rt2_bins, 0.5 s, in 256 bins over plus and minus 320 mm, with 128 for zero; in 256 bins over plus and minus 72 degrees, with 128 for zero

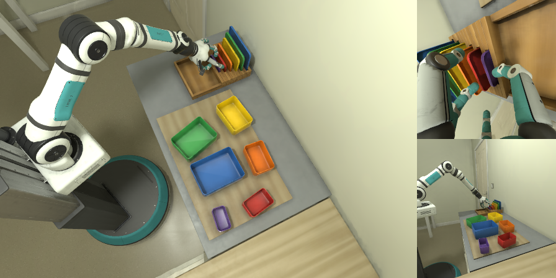R 805 -15 110, 61 -16 -78, 5 98 -17, 144, tips 0 -74 147, 30 -9 147, 44 61 147, -53 74 146, -23 -7 148. Base. Camera 227 -546 1104, 26 23 -94, 71 -71 2

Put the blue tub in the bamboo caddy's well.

0 120 117 130 131 129 120 20 128 128 128 128 128 128 128 128 128 128 128 128 118 125 129 128 128 128
